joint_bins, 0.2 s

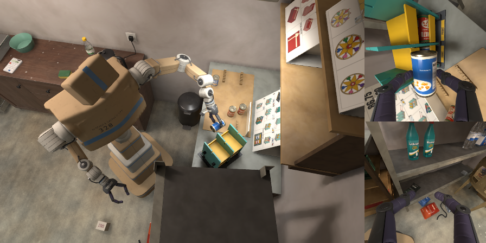R joints -34 -5 7 112 -14 -19 82, 334 -251 893, 85 11 -52, 17 -98 6, 40, tips 0 -29 146, 0 28 147. L joints 1 64 1 101 -54 -19 74, 443 475 1013, 63 -13 -76, -75 15 -65, 45, tips 0 30 145, 0 -31 146. Torso joints 643. Base. Camera 719 -104 2306, -32 30 -90, 71 71 -1

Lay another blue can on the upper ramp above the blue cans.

128 128 128 128 128 128 128 81 128 128 128 128 128 128 158 128 110 121 106 126 130 61 128 128 128 128 128 128 128 128 128 128
